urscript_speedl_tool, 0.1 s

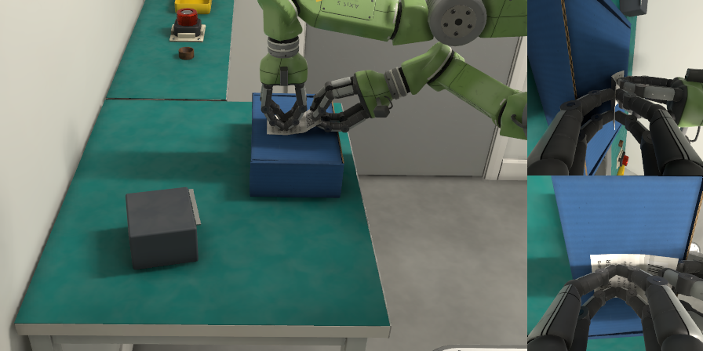R 54 657 1136, 4 100 0, 100 -4 0, 0, tips 18 -3 145, 18 6 145, -18 5 145, -18 -4 145. L 124 642 1138, -90 44 0, -44 -90 0, 0, tips 19 6 147, 18 -9 146, -18 -8 146, -18 6 146. Base. Camera 749, 1 57 82, 100 -2 0

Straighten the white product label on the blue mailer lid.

speedl(in_tool([0.000, 0.000, 0.000, -0.03, -0.01, 0.01]), a=5) # right
rq_move(255) # right
set_thumb([0.000, 0.000, 0.000]) # right
set_index([0.000, 0.000, 0.000]) # right
set_middle([0.000, 0.000, 0.000]) # right
set_ring([0.000, 0.000, 0.000]) # right
speedl(in_tool([0.000, 0.000, 0.000, 0.00, 0.00, 0.00]), a=5) # left
rq_move(249) # left
set_thumb([0.000, 0.037, 0.003]) # left
set_index([0.000, -0.025, 0.000]) # left
set_middle([0.000, -0.026, 0.000]) # left
set_ring([0.000, 0.031, 0.001]) # left
set_base([0.000, 0.000, 0.00])
